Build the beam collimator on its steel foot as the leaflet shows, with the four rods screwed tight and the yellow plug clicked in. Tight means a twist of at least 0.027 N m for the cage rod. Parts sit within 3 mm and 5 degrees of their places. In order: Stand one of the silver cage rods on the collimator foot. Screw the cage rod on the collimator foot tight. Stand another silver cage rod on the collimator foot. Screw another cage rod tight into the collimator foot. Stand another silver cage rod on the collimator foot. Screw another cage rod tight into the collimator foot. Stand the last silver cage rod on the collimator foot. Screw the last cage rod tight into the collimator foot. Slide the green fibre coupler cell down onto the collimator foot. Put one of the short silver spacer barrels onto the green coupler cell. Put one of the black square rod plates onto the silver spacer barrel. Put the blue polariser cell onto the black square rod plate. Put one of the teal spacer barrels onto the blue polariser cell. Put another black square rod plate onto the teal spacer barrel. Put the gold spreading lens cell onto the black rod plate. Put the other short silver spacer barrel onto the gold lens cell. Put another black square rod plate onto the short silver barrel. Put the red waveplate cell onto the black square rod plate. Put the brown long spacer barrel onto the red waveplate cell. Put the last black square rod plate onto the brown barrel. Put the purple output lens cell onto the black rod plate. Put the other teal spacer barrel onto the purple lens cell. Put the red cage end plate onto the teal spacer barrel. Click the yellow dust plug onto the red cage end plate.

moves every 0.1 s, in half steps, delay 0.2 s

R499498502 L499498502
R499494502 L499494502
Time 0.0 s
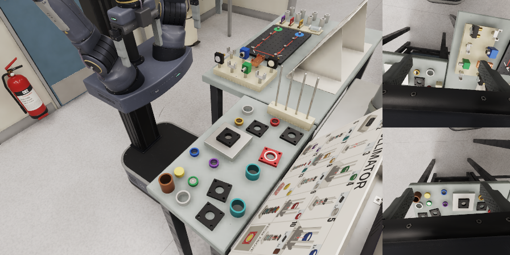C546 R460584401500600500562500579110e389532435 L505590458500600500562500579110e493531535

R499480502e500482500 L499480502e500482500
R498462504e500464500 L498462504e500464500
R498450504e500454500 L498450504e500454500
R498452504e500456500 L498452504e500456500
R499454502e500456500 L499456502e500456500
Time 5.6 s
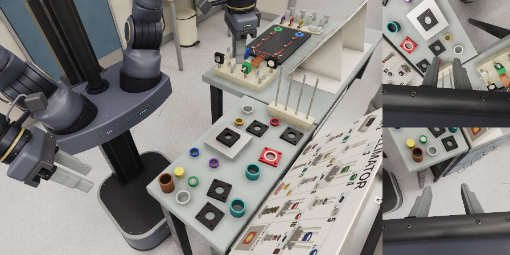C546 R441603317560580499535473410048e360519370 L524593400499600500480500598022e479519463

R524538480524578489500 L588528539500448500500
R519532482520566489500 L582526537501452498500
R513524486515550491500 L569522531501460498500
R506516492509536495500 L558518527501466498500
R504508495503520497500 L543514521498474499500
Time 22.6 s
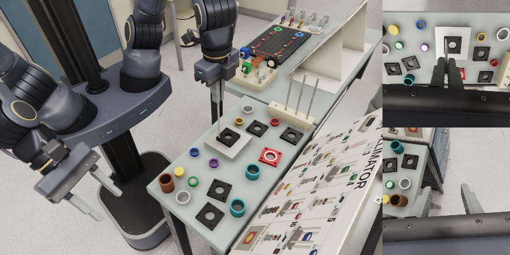C546 R448615309557577470454500411048e370519366 L507610380500600500572500569005e485523450

L497498501500614500500
L497498501500612500500
L497498501500614500500
L497498501500614500500
L497498501500612500500
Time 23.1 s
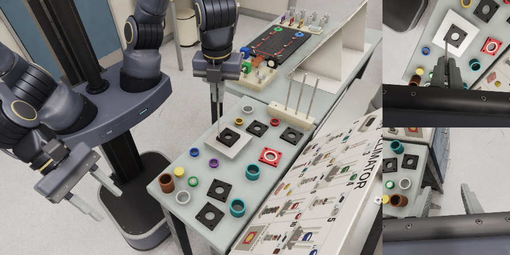C546 R448615309557577470454500411048e370519366 L507610380500600500593500462005e489525452

L497498501500612500500
L497498501500614500500
L497498501500614500500e525516508
L497498501500614500514
L497498501500602500506
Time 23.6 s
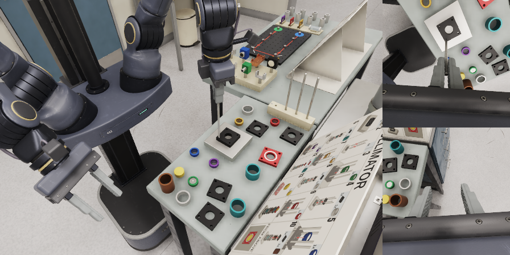C546 R448615309557577470454500411048e370519366 L507610380500600500514500401005e493527454

L497498501500582500500
L497498503500550500500
hold
L499498502500502500500
hold
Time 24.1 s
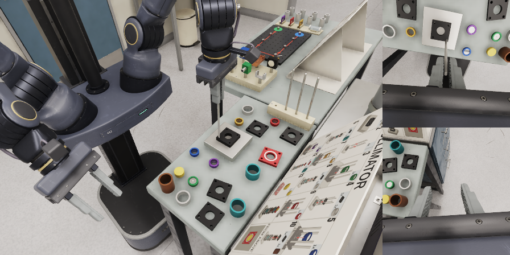C546 R448615309557577470454500411048e370519367 L507610380500600500438500421011e498530455

L499500502
hold
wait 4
L501498503
hold
hold
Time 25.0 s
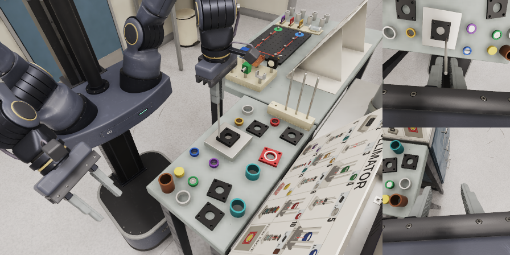C546 R448615309557577470454500411048e370519367 L507610380500600500437500422011e498530455

hold
L497500501500454500500
L497500501500408500500
L497498501500390500500
L499498502500386500500
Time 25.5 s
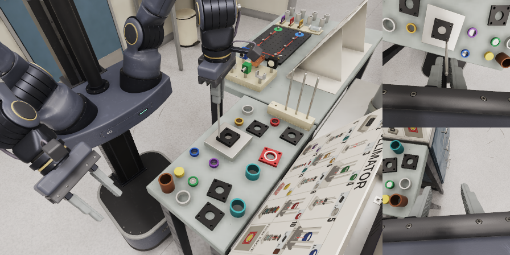C546 R448615309557577470454500411048e370519367 L507611380500600500456500410011e497530455

L499498502500386500500
L499498502500386500500
L499498502500388500500
L499498502500388500500
L497498501501388498500
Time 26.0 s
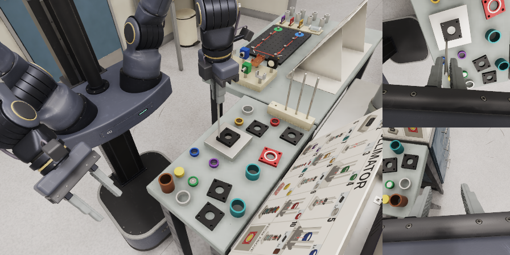C546 R448615309557577470454500411048e370519367 L507610380500600500556500417011e493527453

L497498503501388498500
L498498504500388500500
L499500502500386500500
L499500502500388500500
L499498502500386500500
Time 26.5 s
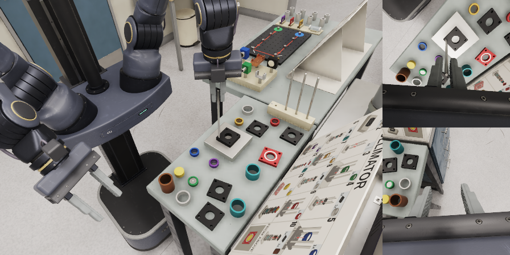C546 R448615309557577470454500411048e370519367 L507610381500600500600500507011e488524452

L499498502500388500500
L499498502500388500500
L499500502500388500500
L499498502500388500500
L497498501501386498500
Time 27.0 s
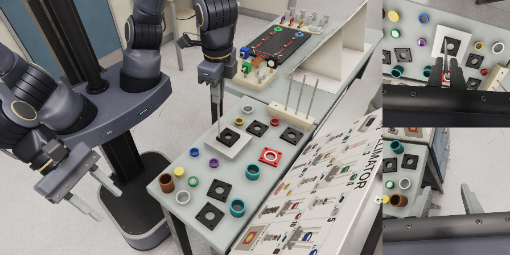C546 R448615309557577470454500411048e370519367 L507610381500600500544500590011e484522449

L497498501501388498500
L499500502500388500500
L499500502498388499500
L499498502498388499500
L498498504500392500496
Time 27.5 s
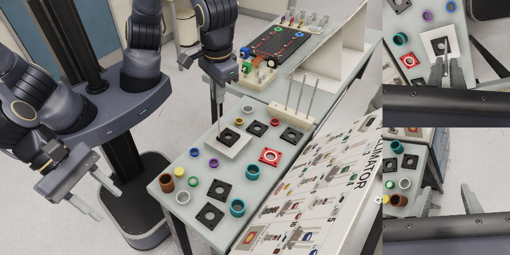C546 R448615309557577470454500411048e370519367 L507610380500600500453499588011e479521447

L499498502500400500500
L499500502500416500496
L499500502500452500497
L499500502500484500500
hold
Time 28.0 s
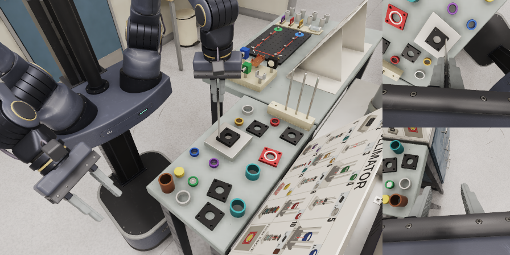C546 R448615309557577470454500411048e370519367 L507610380500600500400500509005e474520444

L499500502500500500497
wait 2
L498500504500546500500
L498500504500594500500
L499500502500614500500
L499500502500612500500
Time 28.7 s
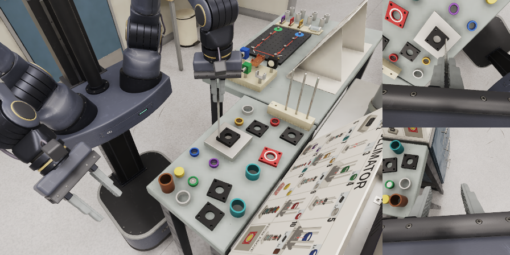C546 R448615309557577470454500411048e370519367 L507610380500600500402500518005e474520444

L499500502500612500500
L498500504500614500500
L498500504500614500500
L499500502500614500500
L499500502500612500500
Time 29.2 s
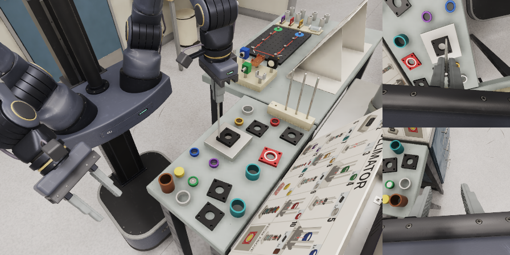C546 R448615309557577470454500411048e370519367 L507610380500600500466500594005e479521447

L498500504500614500500
L498500504500614500500
L498500504500614500500
L498500504500612500500
L498500504500612500500
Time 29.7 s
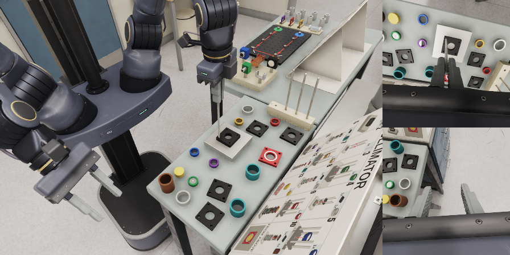C546 R448615309557577470454500411048e370519367 L507610380500600500566500575005e484522450

L498500504500612500500e523510508
L498500504500610500500
L498500504500612500500
L498498504500614500500
L498498504500614500500
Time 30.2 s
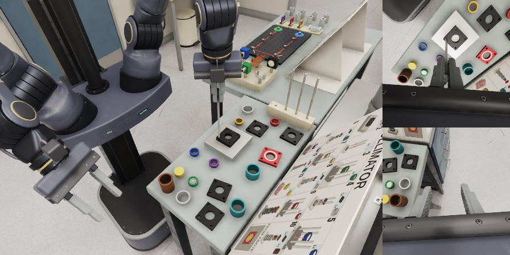C546 R448615309557577470454500411048e370519367 L507610380500600500598500482005e489524452

L498498504500614500500
L499498502500612500500
L499498502500614500500
L499498502500612500500
L499498502500612500514
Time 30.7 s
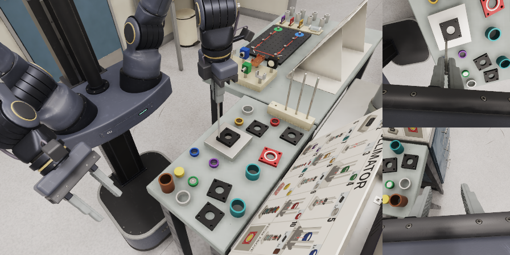C546 R448615309557577470454500411048e370519367 L507610380500600500534500406005e493527454

L499498502500598500506
L499498502500584500500
L499498502500550500500
hold
hold
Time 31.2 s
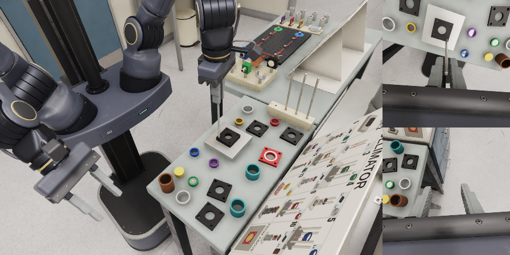C546 R448615309557577470454500411048e370519367 L507610380500600500444500417011e497529455

L497500501500500500500
hold
hold
L498498504
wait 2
L499500502500454500500
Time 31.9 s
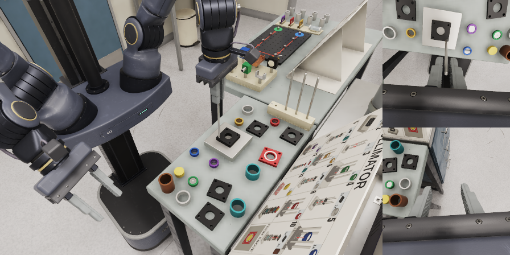C546 R448615309557577470454500411048e370519366 L507610381500600500437500422011e498530455

L499500502500408500500
L497498501500388500500
L497498501500388500500
L499498502500388500500
L499498502500388500500
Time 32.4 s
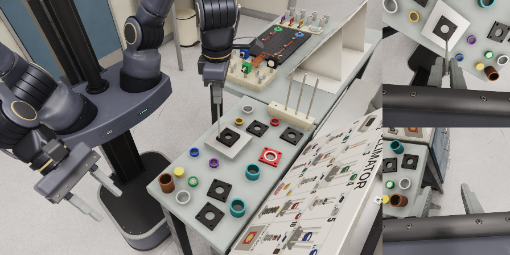C546 R448615309557577470454500411048e370519366 L507611381500600500487500401011e495528454

L499498502501388498500
L499498502501388498500
L499498502500388500500
L499498502500388500500
L499498502500386500500
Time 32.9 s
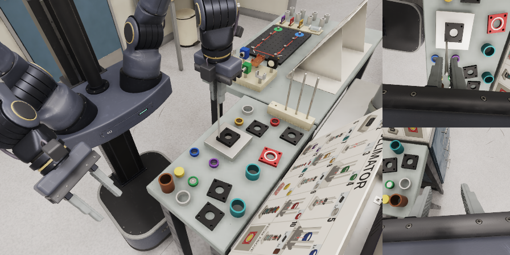C546 R448615309557577470454500411048e370519366 L507610381500600500579500439011e490525452

L497498501500386500500
L499500502500386500500
L499500502500388500500
L499498502500388500500
L497498501500388500500
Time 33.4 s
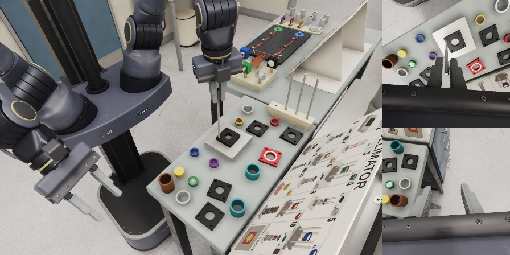C546 R448615309557577470454500411048e370519367 L507610381500600500593500538011e486523450

L499498502501386498500
L499500502500388500500e490496493
L499498502500386500500
L498498504500388500500
L499498502500388500500
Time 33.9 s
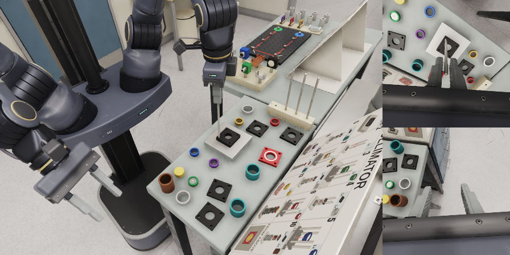C546 R448615309557577470454500411048e370519366 L507610380500600500514500599011e482522448

L499500502500386500500
L499500502501388498500
L497498501501390498496
L497498501500400500500
L499498502500418500496
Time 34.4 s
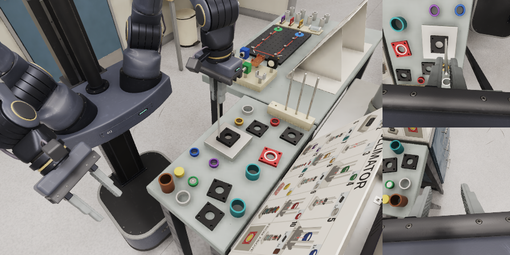C546 R448615309557577470454500411048e370519366 L507611381500600500421500562011e477520446

L498500504500450500497
hold
hold
L498500504500500500500
hold
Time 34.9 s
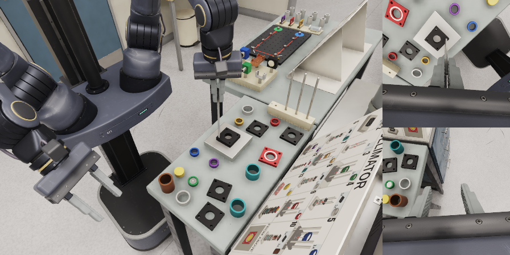C546 R448615309557577470454500411048e370519366 L507610380500600500400500506005e474520444

hold
L498500504500546500500
L498500504500594500500
L498500504500614500500
L498500504500614500500
L498500504499610502500
L499500502499614502500
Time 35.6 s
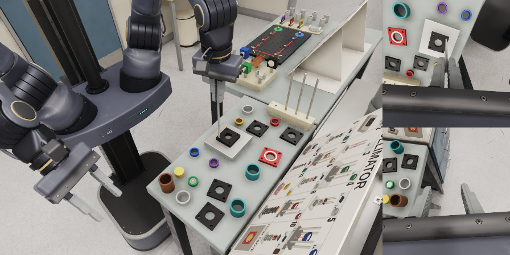C546 R448615309557577470454500411048e370519366 L507610380500600500418500558005e477520446

L499500502500614500500
L499500502500612500500
L499500502500612500500
L499500502500614500500
L499500502500614500500
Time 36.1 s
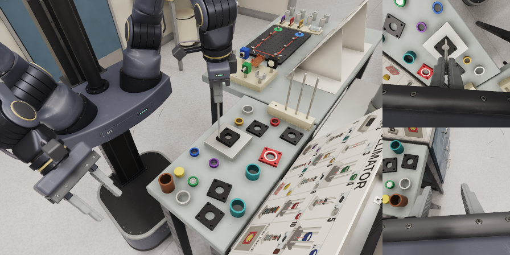C546 R448615309557577470454500411048e370519366 L507610380500600500508500600005e481521448

L499500502500612500500
L499500502500612500500
L499500502500614500500
L499500502500614500500
L499500502500614500500
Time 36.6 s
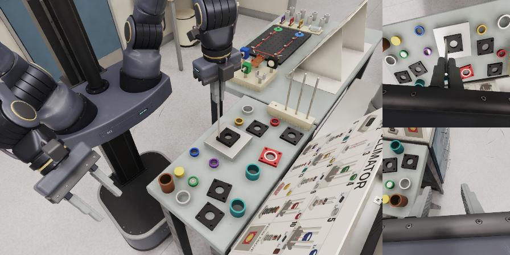C546 R448615309557577470454500411048e370519366 L507610380500600500590500544005e486523451

L499500502500616500500
L499500502500612500500
L499500502500612500500
L499500502500612500500
L497498503500612500500
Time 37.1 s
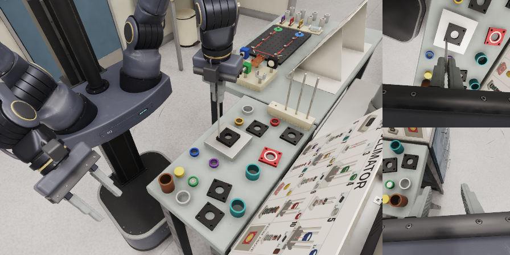C546 R448615309557577470454500411048e370519366 L507610380500600500582500443005e490525452

L497498503500614500500e523514508
L499498502500614500500
L498498504500610500514
L497498503500600500507
L497498503500584500500
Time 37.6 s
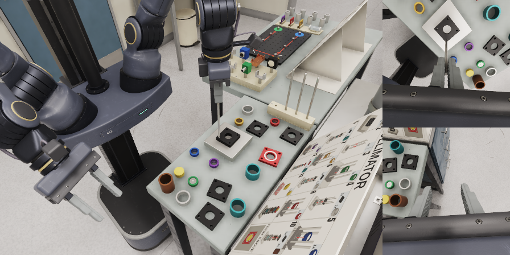C546 R448615309557577470454500411048e370519367 L507610380500600500492500400005e495528454

L498498504500548500500
L499500502500518500500
hold
hold
hold
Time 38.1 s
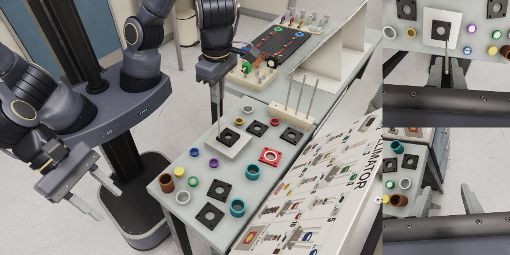C546 R448615309557577470454500411048e370519367 L507610381500600500437500422012e498530455

hold
L499498502500454500500
L499498502500406500500
L497498501500388500500
L497498501500388500500
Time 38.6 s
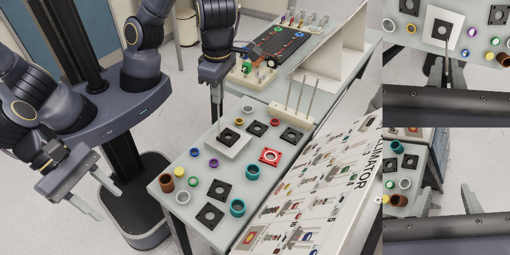C546 R448615309557577470454500411048e370519366 L507611381500600500457500410012e497529455

L499498502500390500500
L499498502500386500500
L497498501500388500500
L497498501500388500500
L499498502500388500500
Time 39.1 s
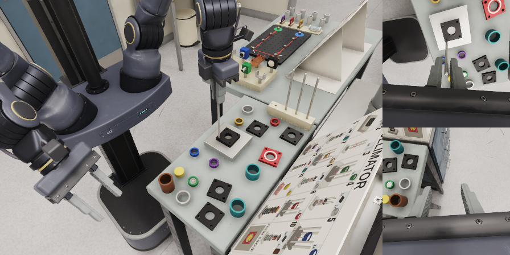C546 R448615309557577470454500411048e370519366 L507610381500600500556500417012e492526453

L499498502501388498500
L499498502501386498500
L499500502500388500500
L499500502500388500500
L499498502500386500500
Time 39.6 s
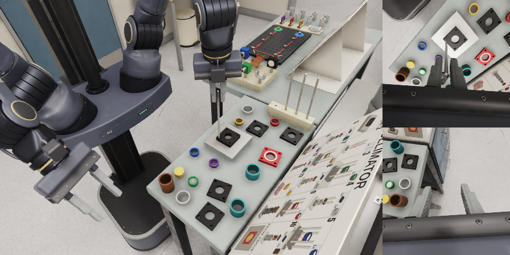C546 R448615309557577470454500411048e370519367 L507610380500600500600500507012e488524451

L497498501500388500500
L499498502500386500500
L498500504500388500500
L498500504500388500500
L499498502500388500500
